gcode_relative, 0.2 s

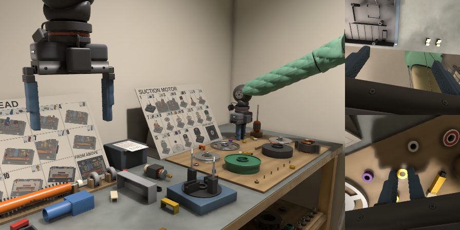R 850 -526 841, 0 0 -100, 1 -100 0, 19. L 456 407 1107, 0 0 -100, 0 -100 0, 110. Base. Camera -29 580 1204, 77 -61 -18, -62 -79 1

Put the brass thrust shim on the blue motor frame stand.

T1 G91 G1 X-0.5 Y0.6 Z8.8 A0.0 B0.0 C0.0 S0.0
